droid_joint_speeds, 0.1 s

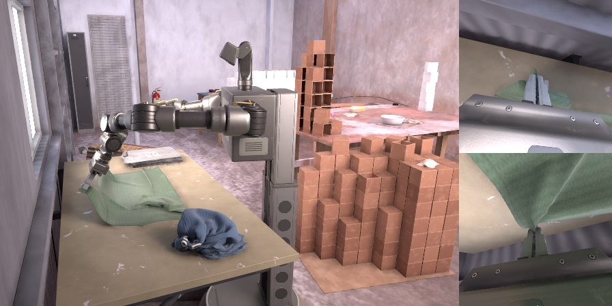R joints 78 35 -91 52 -43 -7 96, 775 -385 870, 57 7 -82, -13 99 0, 3. L joints 94 3 -107 64 -68 -21 -15, 722 102 942, 53 14 -84, 26 -97 0, 3. Torso joints 737. Base. Camera 331 1533 1467, -13 -95 -27, -99 14 0

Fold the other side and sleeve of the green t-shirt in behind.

[0.00, 0.21, 0.04, 0.36, 0.00, -0.08, 0.02, 1.00, 0.19, 0.00, -0.01, 0.51, -0.33, 0.08, 0.55, 1.00, 0.013, 0.000, 0.000, 0.00]
